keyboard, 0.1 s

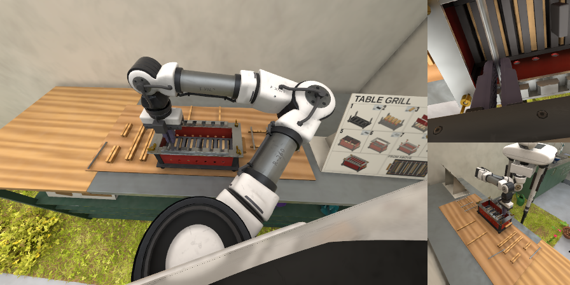R -151 391 314, 0 100 0, 100 0 -5, 7. Base. Head -16 53. Camera 535, 0 80 60, 100 0 0

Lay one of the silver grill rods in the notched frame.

> z13
